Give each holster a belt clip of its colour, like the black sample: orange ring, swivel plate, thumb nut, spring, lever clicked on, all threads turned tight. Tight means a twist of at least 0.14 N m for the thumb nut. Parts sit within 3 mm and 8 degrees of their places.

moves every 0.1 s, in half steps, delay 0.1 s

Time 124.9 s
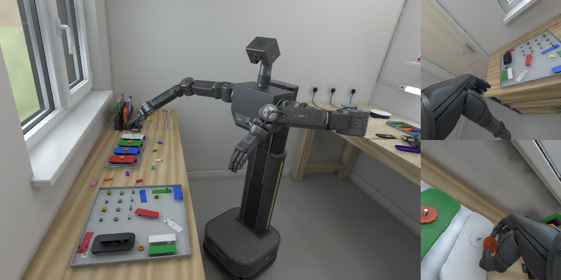C524 R392667626500600500401500516013t514520591i515555591m505537556r492534551l482533546e477589648 L542610446500600500576500566081t513510603i518411604m503410605r489410602l476412586e636565454

R503470500
R503478500
hold
hold
hold
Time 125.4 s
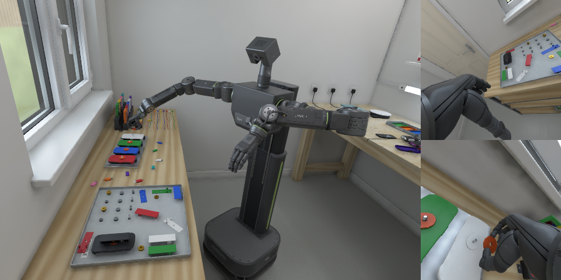C524 R392663626500600500401500516013t515520591i515555591m505537556r492535550l482534545e479588650 L542610446500600500576500566081t513510603i518411604m503410605r489410602l476412586e636565454

R499492493497502500500
R497488484
R496496474498504501500
R495510470500504500500
R498518476
R498518486
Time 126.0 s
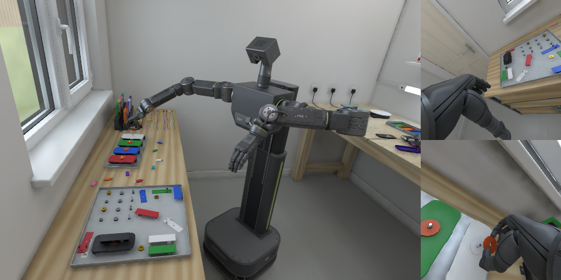C524 R391663622500600499402500518013t515520591i515555591m505537556r492535550l482534545e477588648 L542610446500600500576500566081t513510603i518411604m503410605r489410602l476412586e636565454

hold
R502504499
Rt499503498r500500499
hold
hold
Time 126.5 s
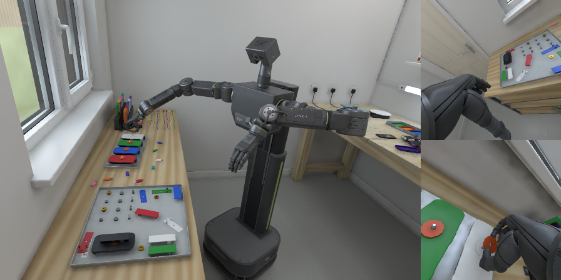C524 R391665621500600499402500518013t514521591i515555591m505537556r492535550l482534545e476589646 L542610446500600500576500566081t513510603i518411604m503410605r489410602l476412586e636565454

hold
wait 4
R503500500
R503504500
R504508499501500502500
R503512497
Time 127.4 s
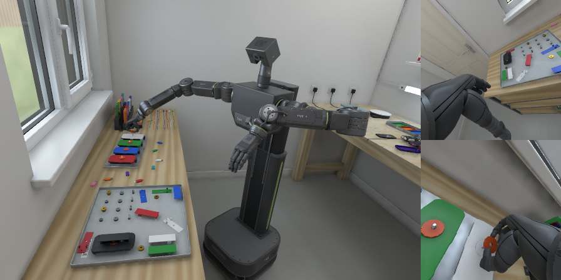C524 R391665621500600499402500518013t514521591i515555591m505537556r492535550l482534545e476590646 L542610446500600500576500566081t513510603i518411604m503410605r489410602l476412586e636565454

R503512497
R503512500
R503510500
hold
R503504500
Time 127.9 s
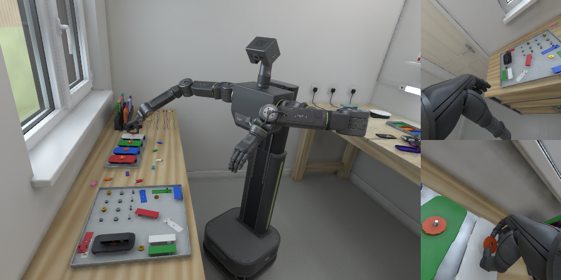C524 R391668620500600500402500518013t514521591i515555591m505537556r492535550l482534545e475591645 L542610446500600500576500566081t513510603i518411604m503410605r489410602l476412586e636565454

R503502500
R503502500
hold
hold
R503502500
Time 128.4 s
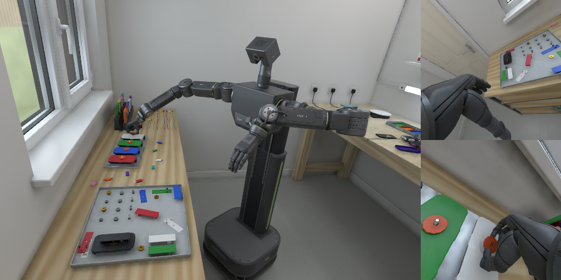C524 R391669620500600500402500518013t514521591i515555591m505537556r492535550l482534545e475591645 L542610446500600500576500566081t513510603i518411604m503410605r489410602l476412586e636565454

R503504500
R503508500t501503498
R501510502
R501512502
R503510500t500502499i500498500
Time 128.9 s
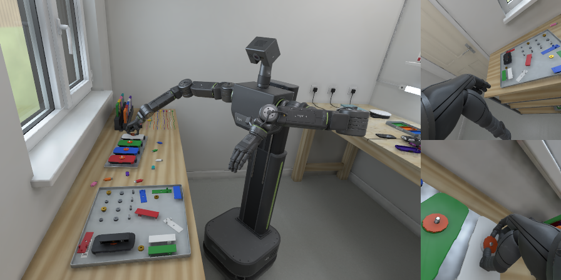C524 R391671621500600500402500518013t514521591i515556591m505537556r492535550l482534545e475591644 L542610446500600500576500566081t513510603i518411604m503410605r489410602l476412586e636565454

Rt499500500i500499500
Rt499499500i500501500
Rt499498500i500501500
Rt500497500i500502499
Rt500497500i500503499
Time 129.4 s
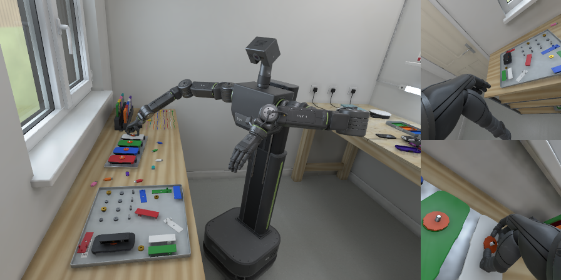C524 R391672620500600500402500518015t513519591i515557592m505537556r492535550l482534545e475592644 L542610446500600500576500566081t513510603i518411604m503410605r489410602l476412586e636565454

Rt500494500i499507500m500500502r500500502l500500501
Rm500500504r500500503l500500502
Rt500497499m500500505r500500503l500500503
Rm500500504r500500503l500500501
Rl500500501
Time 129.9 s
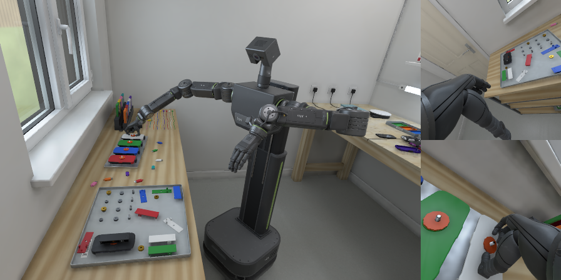C524 R391672620500600500402500518025t513513591i514564592m505537560r492535553l482534547e475592644 L542610446500600500576500566081t513510603i518411604m503410605r489410602l476412586e636565454

Rr500500502l500500501
hold
Rl500500501
Rr500499501
hold
Rl501499501
R501488502
R501476502
R500462500
R502454499
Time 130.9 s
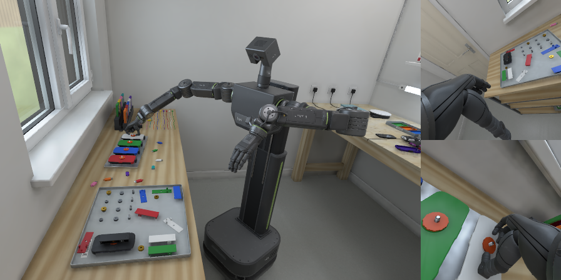C524 R391671621500600500402500518025t513513590i514565592m505537562r492533556l482533550e475591644 L542610446500600500576500566081t513510603i518411604m503410605r489410602l476412586e636565454

R502448499
R503450500
R503462500
hold
hold
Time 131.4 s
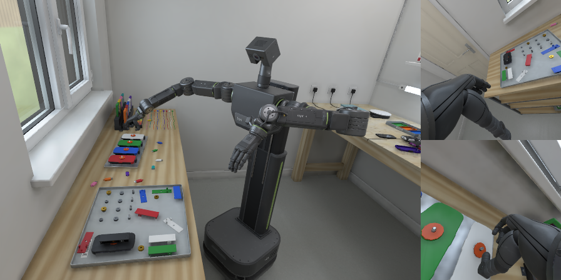C524 R391661620500600500402500518025t513513590i514565592m505537562r492533556l482533550e477589647 L542610446500600500576500566081t513510603i518411604m503410605r489410602l476412586e636565454

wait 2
Rt500500501i499501501
Rt501497506i499506507
Rt501490512i498514512
Rt501482512i500517511
Rt500482507i501516504
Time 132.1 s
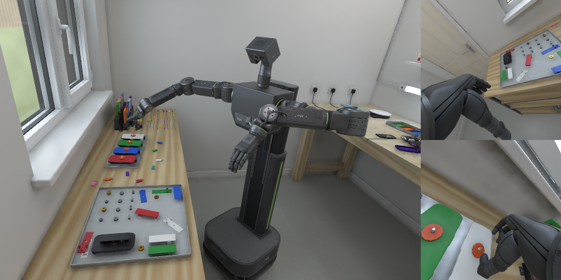C524 R391661621500600500402500518033t514509597i512573600m505537562r492533556l482533550e477589648 L542610446500600500576500566081t513510603i518411604m503410605r489410602l476412586e636565454

Rt499487501
Rt498494499
hold
Ri500502499
hold
R505490490t500509501i500495501
R513478473500498500500t500511501i500490500
